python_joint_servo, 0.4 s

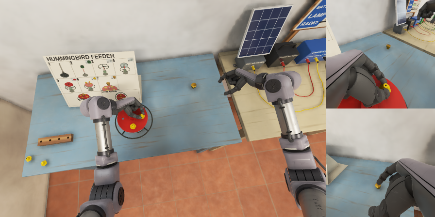R joints 10 37 102 65 -71 23, 522 -331 228, -8 62 -78, 99 0 -11, 32, tips 15 14 125, 23 78 126, 5 44 74, -11 40 66, -27 38 59. L joints 15 -7 93 40 -93 -8, 477 60 147, -42 -50 -76, -83 54 10, 3, tips 17 -32 124, 21 -55 125, 5 -45 63, -12 -43 56, -28 -41 51. Torso joints 618. Base. Camera 216 -8 856, 36 -5 -93, -15 -99 0
right.servo_j([0.174, 0.650, 1.788, 1.141, -1.238, 0.403])
right.gripper.move(0.032)
right.move_thumb(0.015, 0.014, 0.125)
right.move_index(0.023, 0.078, 0.126)
right.move_middle(0.005, 0.044, 0.074)
right.move_ring(-0.011, 0.040, 0.066)
right.move_little(-0.027, 0.038, 0.059)
left.servo_j([0.265, -0.114, 1.631, 0.703, -1.629, -0.140])
left.gripper.move(0.003)
left.move_thumb(0.017, -0.032, 0.124)
left.move_index(0.021, -0.055, 0.125)
left.move_middle(0.005, -0.045, 0.063)
left.move_ring(-0.012, -0.043, 0.056)
left.move_little(-0.028, -0.041, 0.051)
torso.move(0.618)
base.move(0.000, 0.000, 0.000)

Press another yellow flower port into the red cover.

right.servo_j([0.173, 0.652, 1.791, 1.142, -1.240, 0.406])
right.move_thumb(0.015, 0.013, 0.125)
right.move_ring(-0.012, 0.040, 0.065)
left.servo_j([0.268, -0.119, 1.640, 0.687, -1.646, -0.129])
left.gripper.move(0.000)
left.move_thumb(0.017, -0.045, 0.120)
left.move_index(0.020, -0.042, 0.119)
torso.move(0.617)
